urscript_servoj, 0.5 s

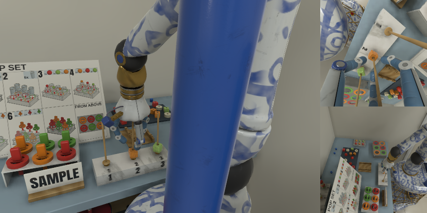R joints -29 -9 -7 140 -11 44 28, 328 75 101, 13 -7 -99, 99 2 13, 40, tips 0 -27 146, 24 14 147, -25 14 147. Torso joints 475. Base. Camera -178 248 438, 82 -41 -40, -43 -90 5
servoj([-0.5091, -0.1557, -0.1281, 2.4370, -0.1875, 0.7748, 0.4955])
rq_move(184)
set_thumb([0.000, -0.027, 0.146])
set_index([0.024, 0.014, 0.147])
set_middle([-0.025, 0.014, 0.147])
set_torso([0.475])
set_base([0.000, 0.000, 0.0000])

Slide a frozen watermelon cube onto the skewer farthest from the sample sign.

servoj([-0.5092, -0.2018, -0.1236, 2.3926, -0.1793, 0.8645, 0.4831])
rq_move(174)
set_thumb([0.000, -0.030, 0.147])
set_index([0.026, 0.016, 0.147])
set_middle([-0.026, 0.015, 0.147])
